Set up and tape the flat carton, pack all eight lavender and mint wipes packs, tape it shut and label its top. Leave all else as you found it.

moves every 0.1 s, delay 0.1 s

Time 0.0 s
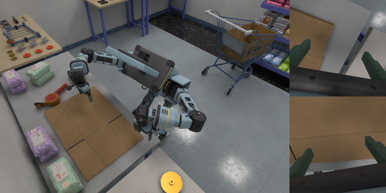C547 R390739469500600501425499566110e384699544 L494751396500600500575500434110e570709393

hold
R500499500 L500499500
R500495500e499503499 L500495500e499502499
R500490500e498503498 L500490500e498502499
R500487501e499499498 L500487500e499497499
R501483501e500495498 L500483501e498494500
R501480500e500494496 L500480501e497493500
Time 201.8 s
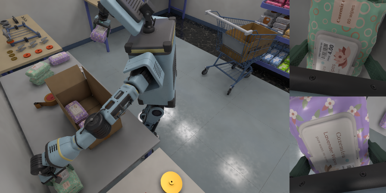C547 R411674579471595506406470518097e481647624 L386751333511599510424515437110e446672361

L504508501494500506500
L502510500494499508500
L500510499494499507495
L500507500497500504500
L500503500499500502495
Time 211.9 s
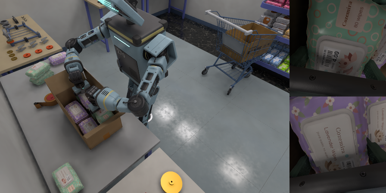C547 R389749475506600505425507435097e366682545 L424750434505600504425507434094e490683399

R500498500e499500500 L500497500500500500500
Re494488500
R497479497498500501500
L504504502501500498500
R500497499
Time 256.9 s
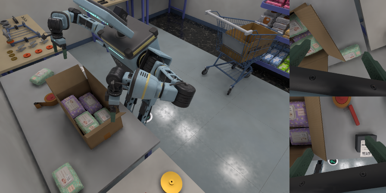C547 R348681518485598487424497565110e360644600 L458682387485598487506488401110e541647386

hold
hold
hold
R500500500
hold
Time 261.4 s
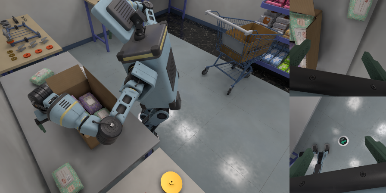C547 R430682591481598504505497600110e502644631 L387687360495600502424497435110e461661348

L495509428498499496500
L495517444498499497500
L496527464498500498500
L498536482
L499542494
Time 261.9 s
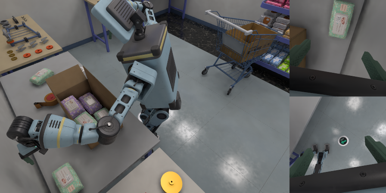C547 R430682591481598504505497600110e502644631 L386697334500600501424501435110e459662348

L500545499
L500545501
L499545501
L499545500
L500545500
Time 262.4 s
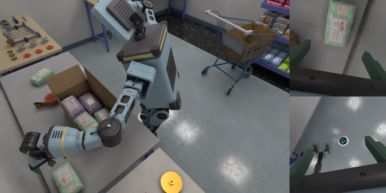C547 R430682591481598504505496600110e502644631 L385722334500600500424500435110e461665347

L500544500
L500544500
L500544500
L500545501
L500542501e484503505
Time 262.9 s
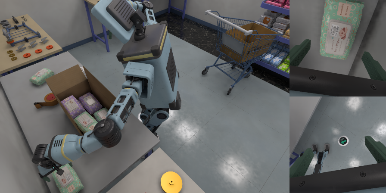C547 R430682591481598504505496600110e502644631 L386746334500600500424500435110e456667349

L500526500
hold
hold
hold
L500500500
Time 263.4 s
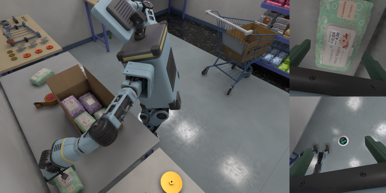C547 R430682591481598504505497600110e502644631 L386755334500600500424500435110e453667350

hold
hold
L499500499
hold
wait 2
L505504499497499504500
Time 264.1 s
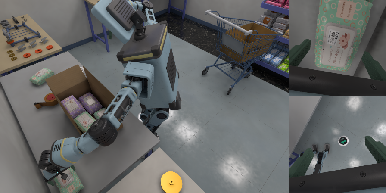C547 R430682591481598504505496600110e502644631 L385755334500600500424500435110e453667350

L509509499494498507500
L508512499493499508500
L503513500493500508500
L500513500494500507500
L499511500496500506500
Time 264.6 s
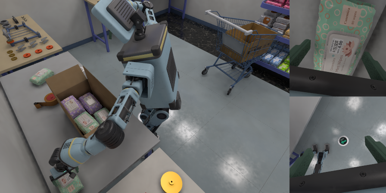C547 R430682591481598504505497600110e502644631 L388762333486598488426481435110e461668348

L496507498498500503500
L494503494500500499500
L495505495505500494500
L498509497510500489500
L499511499511500487500
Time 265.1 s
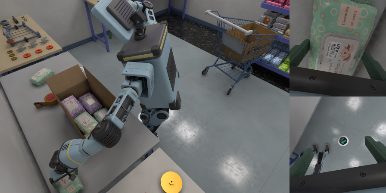C547 R430682591481598504505497600110e503644631 L386765332492599493425490434110e453669350

L499511500511500487500
L500510500510500489500
L500509501508500491500
L502506503505500495500
L504503504501500499500
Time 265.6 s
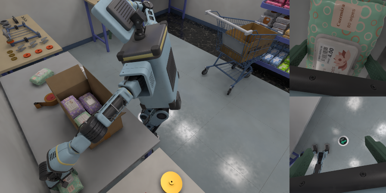C547 R430682591481598504505496600110e502644631 L387770333511599510426515435110e438677359

L504505502496499504500
L503508501494500507500
L502510501493500507500
L500510500494500506495
L500507500497500504500
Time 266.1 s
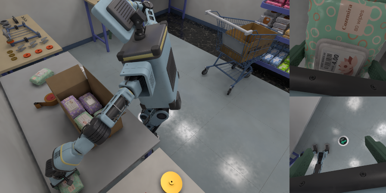C547 R430682591481598504505497600110e502644631 L387774333501600501425501434109e445673355

hold
L501501500500500500495
hold
L501502500500500500495
hold
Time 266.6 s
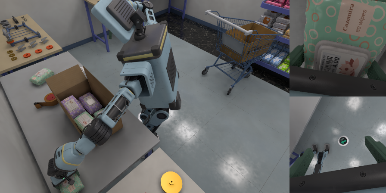C547 R430682591481598504505497600110e502644631 L387774333499600500425499434101e446673354

L501502501500500499495
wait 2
L501501500
L501501500500500500495
hold
L501499500
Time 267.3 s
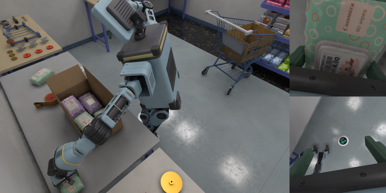C547 R430682591481598504505497600110e502644631 L387774333499600500425499434098e446673354

L501487501
L500472504500500500495
L499453511
L500438519
L500432521
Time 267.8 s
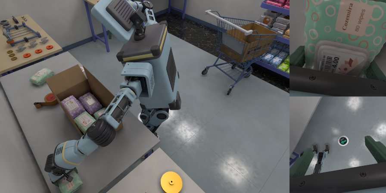C547 R430681591481598505505496600110e502644631 L387759336499600500425499434097e456667349

L499431521
L499429520
L499427519
L500426520
L500426520
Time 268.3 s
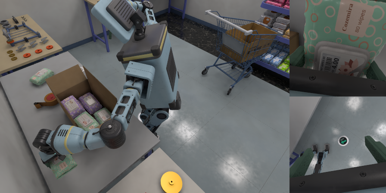C547 R430681591481598504505496600110e502644631 L387721347499600500425499433097e465664346

L499426520500501499500
L499430519
L499453514
L500477508
L500489505
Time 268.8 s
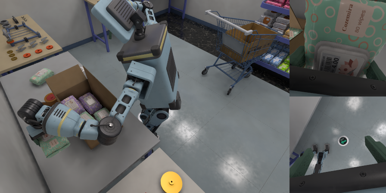C547 R430682591481598504505496600110e502644631 L387688356500600500425499434097e459661348

L500491504500501500500
L500491504
L499490505500501501500
L499490505
L500490505
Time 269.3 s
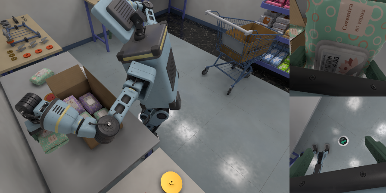C547 R430682591481598504505496600110e502644631 L387684358499600500424499435097e457660349

L500489504
L500489504500501500500
L500490505
L500490505500501500500
L500489505
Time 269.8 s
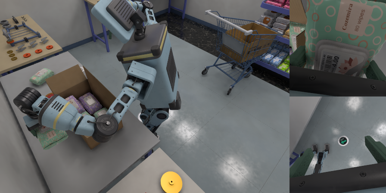C547 R430682591481598504505496600110e502644631 L387679361499600500424499436097e455658350

L500487519500505502500
L499484543500513505500
L497487563500520506500
L496493573500523507500
L496498576500525508500
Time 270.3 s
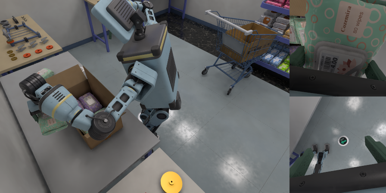C547 R430681591481598504505496600110e502644631 L386673382491600500411492454097e450654352

L497499576500525508500
L497499576499525508500
L497498577498525509500
L496499577497525509500
L496499577497525509500
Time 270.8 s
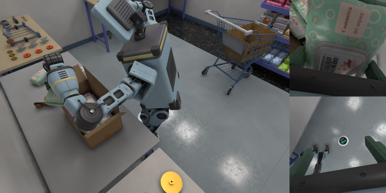C547 R430682591481598505505496600110e502644631 L384673428475597505403475505097e433648364

L498499556498518507500
L499498525499508503500
hold
hold
hold
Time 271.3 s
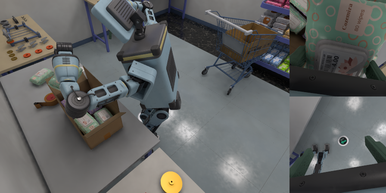C547 R430681591481598504505496600110e502644631 L383673442470595507407470521097e426646371

hold
hold
L500498500
hold
hold
hold
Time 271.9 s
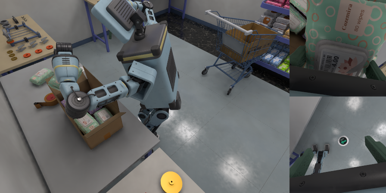C547 R430682591481598504505496600110e502644631 L383673442470595507407470521097e426646371

B501499502
B501496507
B502493513
B504489519
B506486526
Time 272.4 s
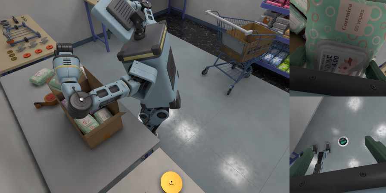C547 R426681591481598504501496600110e497644634 L384673440470595506406470518097e430646371

B507483532
L500499501 B508480538
B509477543
B510474548
B511471553
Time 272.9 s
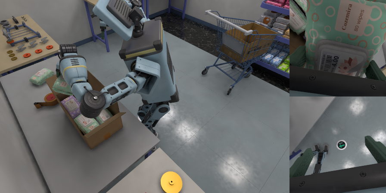C547 R406681589480598500484496599110e472644643 L391673434470595501405470501097e446646373

B512469557
B513468560
B514467564
B515465566
B515464568
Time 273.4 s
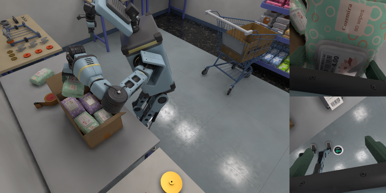C547 R383681582481598496464496593110e432644649 L401673428470595494407470481097e469646381

B516463570
B516462571
B516462571
B515463569
B515464569
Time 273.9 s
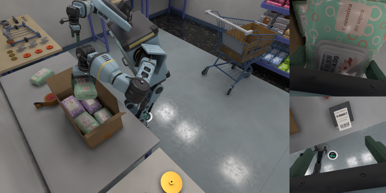C547 R356682567483598491440497580110e386644645 L415673423473595486415470457097e494646396

B515465568
B515466565
B514466562
B513468559
B512471556
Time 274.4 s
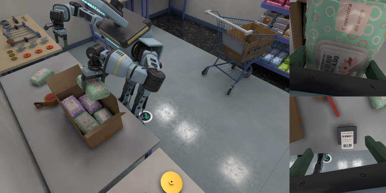C547 R335682546486598487421497561110e346644630 L430673422478595480430470436097e512646415

B511473551
B509476545
B508478540
B507481535
B506484530
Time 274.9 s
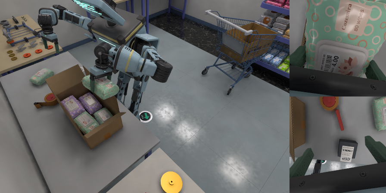C547 R326682531488598485413497549110e322644614 L438673423481595476440470426097e521646430

B505488523
B503491517
B502495511
hold
hold
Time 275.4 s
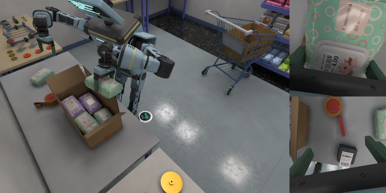C547 R323682525489598484410497544110e314644608 L441673424482595475444470423097e524646436

hold
R480518512501503498500
R459537524503506497500
R450545530504507496500
R451543529503506497500
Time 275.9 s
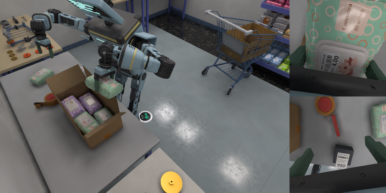C547 R309694533492599488413499550110e315653616 L441673424482595475444470423097e524646435

R452543528503507497500
R454542527504507497500
R453542528504507497500
R452542528504507498500
R454542526504506498500
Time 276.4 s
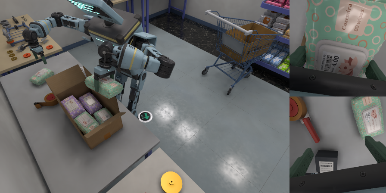C547 R283718549497600496420500561110e317661621 L442673424482595475444470423097e524646435

R457542524503505498500e495499491
R467541518502504499500
R477540512501503500500
R488541507
R493540503
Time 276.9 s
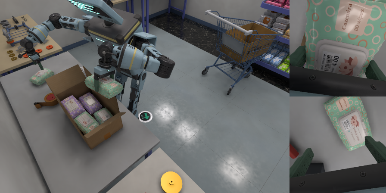C547 R268741558500600500425500566110e314662615 L442673424482595475444470423097e524646435

R495539501
R495537501
R497523501
R499507501
hold
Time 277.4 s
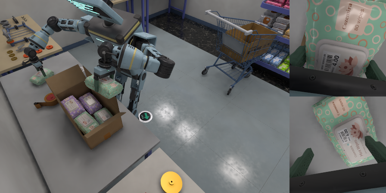C547 R266756559500600500425500566110e313665609 L441673424482595475444470423097e524646435

hold
hold
hold
R500500499
R500500498
hold
